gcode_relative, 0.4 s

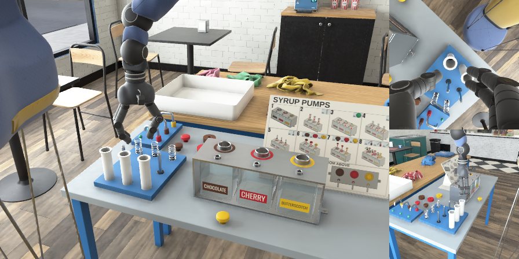R 449 -220 218, -3 3 -100, -50 87 4, 48, tips 0 -36 176, 15 35 178, -15 35 178. Base. Camera -485 -648 727, 87 23 -44, 24 -97 -2

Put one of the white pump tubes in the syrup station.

G91 G1 X-2.7 Y-18.1 Z-31.8 A-0.2 B0.5 C2.3 S48.9
